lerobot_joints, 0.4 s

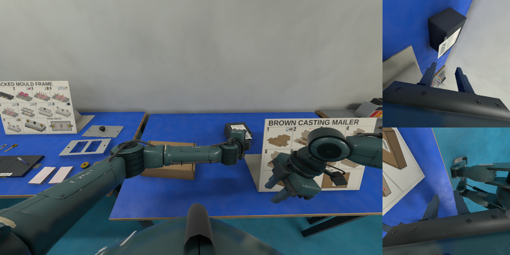R joints 110 75 -123 133 96 -70 -33, 300 -245 132, -10 21 -97, -99 4 11, 35. L joints 63 -4 -90 78 0 -49 5, 538 -219 134, 75 -54 -38, 49 7 87, 46. Torso joints 388. Base. Head 2 40. Camera 115 3 545, 76 3 -65, 4 -100 0
{"right_j1.pos": 109.7, "right_j2.pos": 74.5, "right_j3.pos": -122.6, "right_j4.pos": 133.0, "right_j5.pos": 96.5, "right_j6.pos": -69.6, "right_j7.pos": -33.0, "right_grip.pos": 32, "left_j1.pos": 63.1, "left_j2.pos": -3.8, "left_j3.pos": -90.2, "left_j4.pos": 77.8, "left_j5.pos": -0.3, "left_j6.pos": -48.6, "left_j7.pos": 4.9, "left_grip.pos": 42, "t1.pos": 387.7, "forward.pos": 0.0, "left.pos": 0.0, "turn_left.pos": 0.0, "pan.pos": 2.4, "tilt.pos": 40.2}

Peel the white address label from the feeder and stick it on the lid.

{"right_j1.pos": 109.7, "right_j2.pos": 74.4, "right_j3.pos": -122.6, "right_j4.pos": 132.9, "right_j5.pos": 96.5, "right_j6.pos": -69.6, "right_j7.pos": -32.9, "right_grip.pos": 32, "left_j1.pos": 63.1, "left_j2.pos": -3.7, "left_j3.pos": -90.2, "left_j4.pos": 77.7, "left_j5.pos": -0.3, "left_j6.pos": -48.6, "left_j7.pos": 4.9, "left_grip.pos": 42, "t1.pos": 387.7, "forward.pos": 0.3, "left.pos": -13.7, "turn_left.pos": 0.0, "pan.pos": 2.5, "tilt.pos": 40.2}
